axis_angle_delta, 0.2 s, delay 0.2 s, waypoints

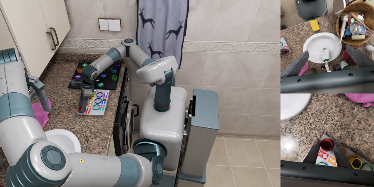R 567 -218 920, 29 19 -94, 54 -84 0, 45. L 476 217 1300, 0 0 -100, 0 100 0, 128. Base. Camera -9 654 1918, 17 -72 -67, -98 -22 -1

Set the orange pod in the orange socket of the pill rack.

right position: 0.2 -0.3 1.4; rotation: 0.44 -0.04 0.90 0.3; gripper: 4.7
left position: 0.0 -0.1 0.1; rotation: 0.07 -0.97 -0.24 0.1
base: 0.0 0.0 0.0
